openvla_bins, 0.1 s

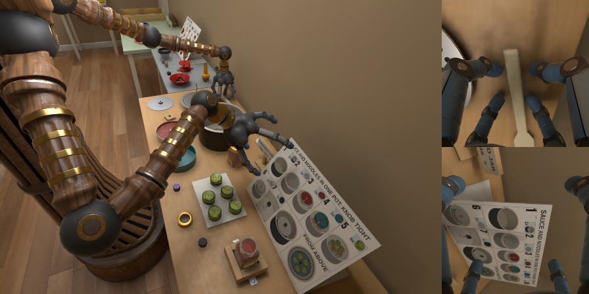R 160 -5 809, 74 43 51, 58 -2 -82, 187, tips 0 -104 179, 103 0 179, 0 103 179, -103 0 179. L 14 -342 1501, -3 73 68, 35 -63 69, 59, tips 0 40 179, 39 0 179, 0 -39 179, -39 0 179. Base. Camera 804, 3 -73 -69

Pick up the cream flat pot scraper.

128 128 128 128 128 128 245 128 128 128 128 128 128 128 128 128 128 128 128 128 129 128 128 128 128 78 128 128 128 128 128 128 128 128 128 128 128 128 128 128 128
